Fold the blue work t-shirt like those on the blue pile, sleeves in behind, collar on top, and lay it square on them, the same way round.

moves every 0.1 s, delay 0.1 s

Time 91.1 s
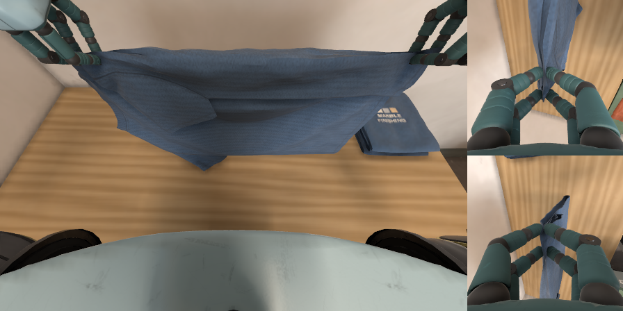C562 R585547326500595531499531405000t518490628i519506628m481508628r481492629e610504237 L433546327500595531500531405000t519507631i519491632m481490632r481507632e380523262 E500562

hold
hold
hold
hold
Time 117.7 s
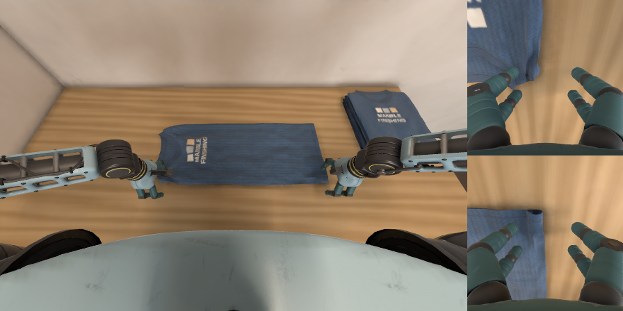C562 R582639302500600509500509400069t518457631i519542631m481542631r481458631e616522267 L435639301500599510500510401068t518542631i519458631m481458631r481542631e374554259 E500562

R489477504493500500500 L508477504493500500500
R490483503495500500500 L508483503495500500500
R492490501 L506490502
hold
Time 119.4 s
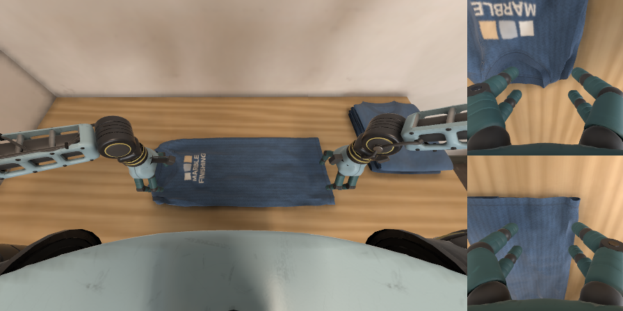C562 R578631302500600499500499400070t518457631i519543631m481543631r481457631e612516264 L438630301500600500500500400069t518542631i519457631m481457631r481543631e376552261 E500562

hold
hold
hold
hold
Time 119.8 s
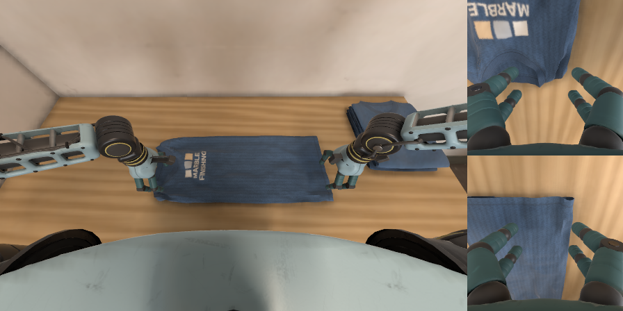C562 R578630304500600500500500400070t518457631i519543631m481543631r481457631e612516269 L438630303500600501500501400069t518542631i519457631m481457631r481543631e376553265 E500562

hold
hold
hold
hold
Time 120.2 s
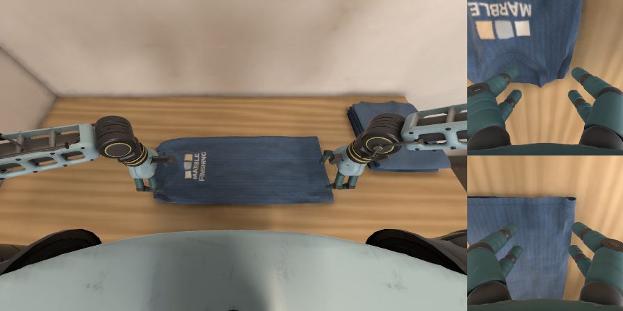C562 R578630303500600500500500400070t518457631i519543631m481543631r481457631e612516268 L438630302500600501500501400069t518542631i519457631m481457631r481543631e376553264 E500562

hold
R501499500
R504498501501501500500
R510497504502503501500e508504489
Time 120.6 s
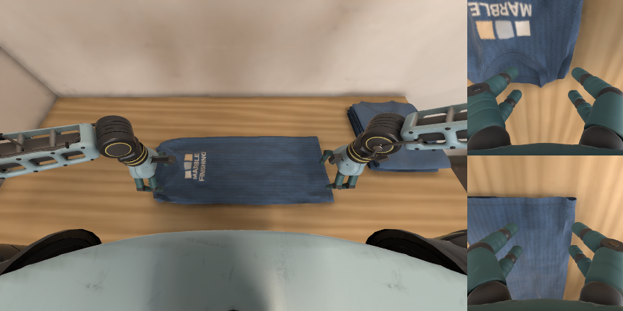C562 R578630303500600500500500400070t518457631i519543631m481543631r481457631e612516268 L438630302500600500500500400069t518542631i519457631m481457631r481543631e376552264 E500562

R518497508504506502500e514509481
R524497511505509504500e520515472
R528499513506511506500e524522465
R529502513506511509500e527531460
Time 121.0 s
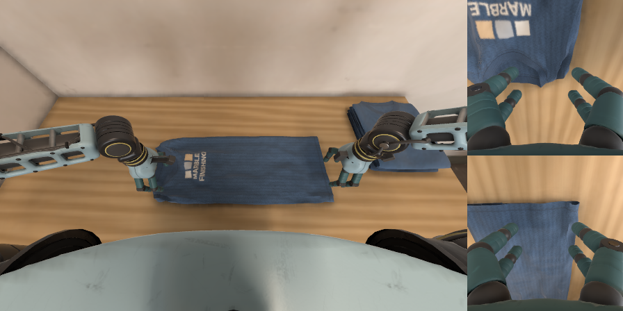C562 R582629306499600503495503400070t518457631i519543631m481543631r481457631e615518263 L438630302500600501500501400069t518542631i519457631m481457631r481543631e376553264 E500562

R525507512506511512500e527543458
R516514511505509515500e526555459
R500523512505505519500e521568467
R479530515504500522500e515580478
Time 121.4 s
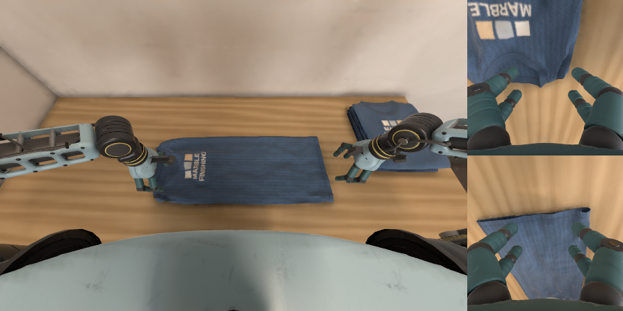C562 R590631310488599510483507402070t518457631i519543631m481543631r481457631e623529251 L438630302500600501500501400069t518542631i519457631m481457631r481543631e376553264 E500562

R454535519504493525500e506588493
R428534525504485527500e495592512
R403529529505476527500e483589532
R380520531507467526500e470581553
